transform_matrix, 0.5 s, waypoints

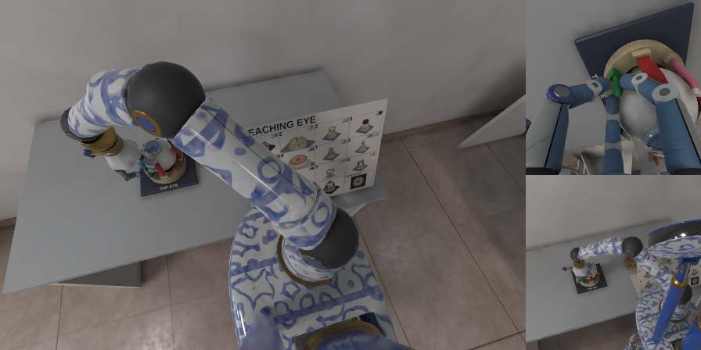R 427 403 97, 6 -8 -100, 69 -72 10, 16, tips 0 -13 147, 16 8 148, -15 8 148. Base. Head -15 64. Camera 0 135 761, 42 -11 -90, -26 -97 0
matrix: 0.719 0.692 0.060 0.427 0.694 -0.715 -0.077 0.403 -0.011 0.097 -0.995 0.097; gripper: 0.016; thumb: 0.000 -0.013 0.147; index: 0.016 0.008 0.148; middle: -0.015 0.008 0.148
base: 0.000 0.000 0.000
head: -0.262 1.116

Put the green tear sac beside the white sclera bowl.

matrix: 0.719 0.692 0.060 0.427 0.695 -0.715 -0.077 0.403 -0.010 0.097 -0.995 0.096; gripper: 0.025; thumb: 0.000 -0.018 0.147; index: 0.017 0.010 0.147; middle: -0.019 0.011 0.146
head: -0.261 1.115
